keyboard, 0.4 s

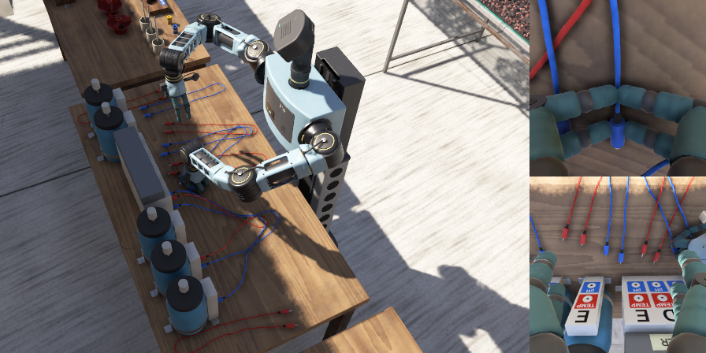R -257 1384 1352, 0 100 0, 44 0 -90, 112, tips 19 -66 131, 19 66 131, -19 66 131, -19 -66 131. L -191 1635 1159, 0 100 0, 83 0 -56, 0, tips 19 6 108, 19 -7 108, -19 -12 108, -19 12 108. Base. Camera 1626, 4 80 60, 100 -5 0

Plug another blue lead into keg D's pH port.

L> d13 r13 w19 q2 thumb 0 -4 -4 index 0 5 -7 middle 0 5 -7 ring 0 -5 -7
